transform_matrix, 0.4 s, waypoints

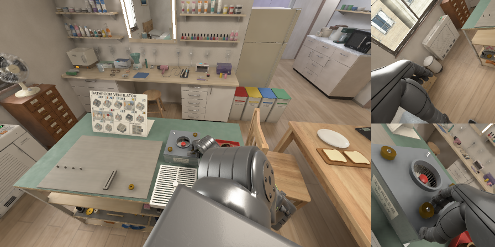R 263 -527 104, 0 0 -100, 65 -76 0, 36, tips 13 17 104, 21 68 106, 5 63 105, -9 34 55, -18 33 50. L 385 415 420, 0 0 -100, -100 0 0, 81, tips 13 10 103, 18 -89 104, 3 -90 105, -11 -90 102, -24 -88 86. Base. Head -62 42. Camera 92 -74 757, 34 -66 -67, -89 -46 0
right matrix: 0.762 0.647 0.002 0.263 0.647 -0.762 -0.002 -0.527 0.000 0.003 -1.000 0.104; gripper: 0.036; thumb: 0.013 0.017 0.104; index: 0.021 0.068 0.106; middle: 0.005 0.063 0.105; ring: -0.009 0.034 0.055; little: -0.018 0.033 0.050
left matrix: -0.001 -1.000 -0.003 0.385 -1.000 0.001 -0.001 0.415 0.001 0.003 -1.000 0.420; gripper: 0.081; thumb: 0.013 0.010 0.103; index: 0.018 -0.089 0.104; middle: 0.003 -0.090 0.105; ring: -0.011 -0.090 0.102; little: -0.024 -0.088 0.086
base: 0.000 0.000 0.000
head: -1.089 0.732

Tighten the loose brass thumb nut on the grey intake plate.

right matrix: 0.667 0.745 0.003 0.278 0.745 -0.667 0.000 -0.527 0.002 0.002 -1.000 0.104; gripper: 0.032; index: 0.019 0.061 0.105; middle: 0.005 0.062 0.105
left matrix: -0.001 -1.000 -0.001 0.383 -1.000 0.001 -0.001 0.415 0.001 0.001 -1.000 0.421
base: 0.000 0.000 -0.001
head: -1.087 0.732
